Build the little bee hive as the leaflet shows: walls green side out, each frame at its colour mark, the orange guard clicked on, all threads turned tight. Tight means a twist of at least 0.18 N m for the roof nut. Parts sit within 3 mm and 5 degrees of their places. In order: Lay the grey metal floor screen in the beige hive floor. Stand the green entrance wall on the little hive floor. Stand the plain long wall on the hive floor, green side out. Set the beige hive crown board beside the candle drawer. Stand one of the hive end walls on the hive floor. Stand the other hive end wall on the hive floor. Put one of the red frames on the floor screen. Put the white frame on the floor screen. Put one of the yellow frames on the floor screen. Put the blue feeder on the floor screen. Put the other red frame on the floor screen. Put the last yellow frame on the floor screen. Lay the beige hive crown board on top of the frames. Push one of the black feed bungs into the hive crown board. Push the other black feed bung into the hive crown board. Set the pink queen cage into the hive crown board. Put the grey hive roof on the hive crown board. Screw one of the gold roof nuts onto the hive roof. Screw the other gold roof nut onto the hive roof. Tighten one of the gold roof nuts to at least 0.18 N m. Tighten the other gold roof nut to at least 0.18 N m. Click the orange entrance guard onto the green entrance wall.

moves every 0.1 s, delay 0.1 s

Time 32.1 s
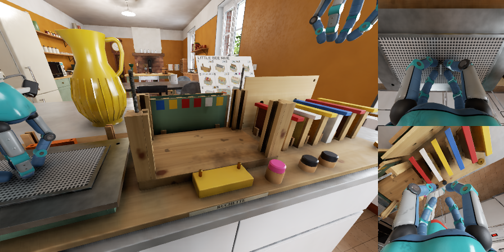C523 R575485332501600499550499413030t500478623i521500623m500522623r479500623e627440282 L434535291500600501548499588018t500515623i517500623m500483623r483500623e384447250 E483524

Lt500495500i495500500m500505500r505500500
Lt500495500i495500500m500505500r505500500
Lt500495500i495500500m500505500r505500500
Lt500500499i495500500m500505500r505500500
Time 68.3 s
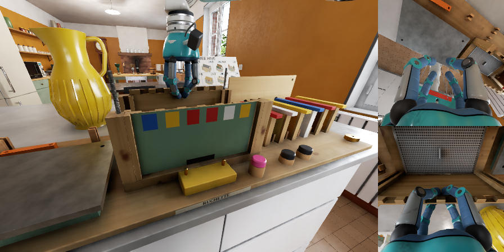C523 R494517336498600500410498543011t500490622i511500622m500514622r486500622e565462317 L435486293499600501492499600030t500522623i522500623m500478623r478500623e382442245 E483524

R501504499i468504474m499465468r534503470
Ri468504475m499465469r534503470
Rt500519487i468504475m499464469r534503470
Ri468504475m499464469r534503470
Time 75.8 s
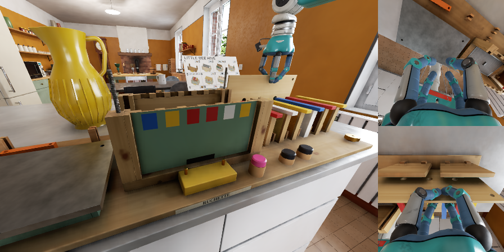C524 R570510374501600500591499458004t500492621i509500623m500509623r491500622e602455308 L435486293499600501492499600030t500522623i522500623m500478623r478500623e382442245 E483524

R500471499i458500450
R500458498
R500449498
R498448497
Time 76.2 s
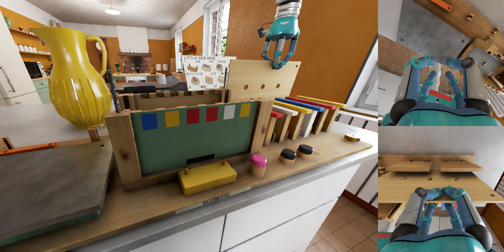C524 R570497374501600500591499458004t500492621i509500623m500509623r491500622e601451308 L435486293499600501492499600030t500522623i522500623m500478623r478500623e382442245 E483524

R494451497
R483461495
R470475492
R459487490
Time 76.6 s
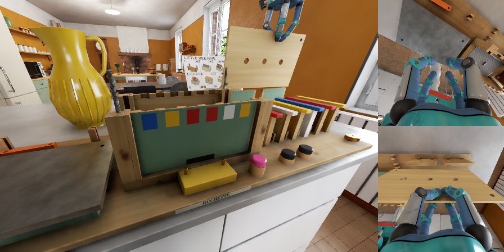C524 R565479372501600500591499458004t500492621i509500623m500509623r491500622e595443308 L435486293499600501492499600030t500522623i522500623m500478623r478500623e382442245 E483524

R452494489e480493504
R449498488e477494505
R448498488
R448498488t500530473i458501450m500457449r541501453
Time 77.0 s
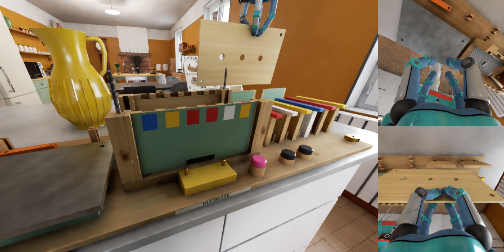C524 R544477368501600500591499458004t500492621i509500623m500509623r491500622e586440310 L435486293499600501492499600030t500522623i522500623m500478623r478500623e382442245 E483524

R448498488500500501500
R448498488
R448498488
R447498488
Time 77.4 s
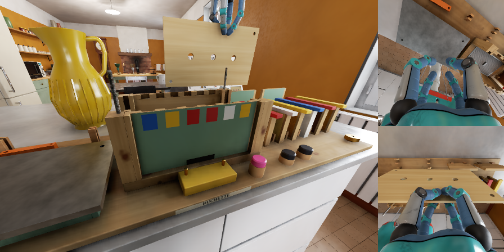C524 R521477363501600500591499458004t500492621i509500623m500509623r491500622e572440311 L435486293499600501492499600030t500522623i522500623m500478623r478500623e382442245 E483524

R447498488
R448498488
R448499488
R453503489501500501500
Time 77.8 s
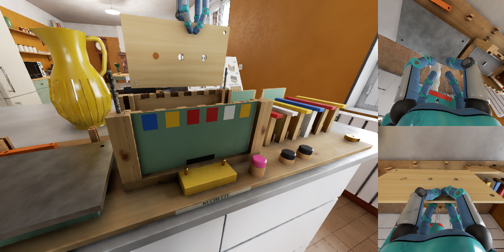C524 R498478358501600500591499458004t500492621i509500623m500509623r491500622e552440310 L435486293499600501492499600030t500522623i522500623m500478623r478500623e382442245 E483524

R460511491
R472522494
R485533497
R495538499t500529474i458501449r541501453
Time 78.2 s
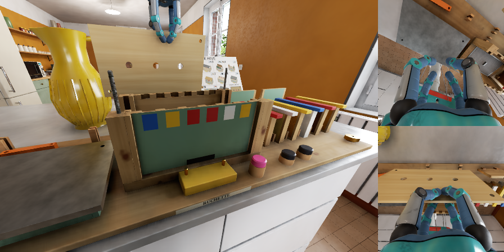C523 R483485355500600501591500458004t500492621i509500623m500509623r491500622e536444306 L435486293499600501492499600030t500522623i522500623m500478623r478500623e382442245 E483524

R499538500i458501449r541501453
R500529499i458501449r541501453
R500517499i458501449r541501453
R501506499i458501449m500457448r541501453
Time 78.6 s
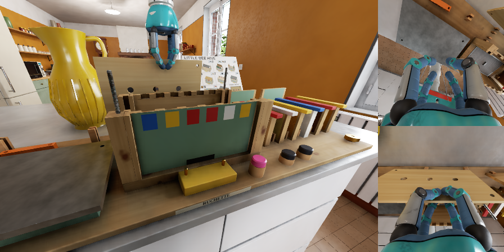C524 R482500354500600501591500458005t500492621i509500623m500509623r491500622e539452309 L435486293499600501492499600030t500522623i522500623m500478623r478500623e382442245 E483524

Ri458501449r541502453
Ri458501449r541502453
R500498499i458501449r541502453
Ri458501449r541502453
Ri458502449r541502453
Rt500529475i458502449r541502453
Ri458502449r541502453
Ri458502449r541502453
R500499499499500499500i458502449r541502453
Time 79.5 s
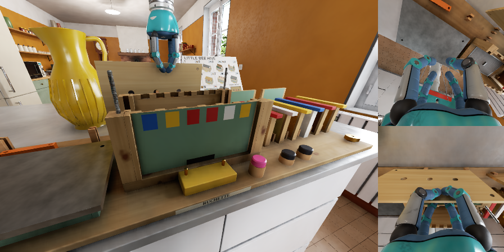C524 R482502355500600501591500458005t500492621i509500623m500509623r491500622e540453310 L435486293499600501492499600030t500522623i522500623m500478623r478500623e382442245 E483524

R501500498498499498500i458502449r541502453
R500501497497499498500i458502449r541502453
R500501498497499497500i458502449r541502453
R501500499498499498500i458502448r541502453
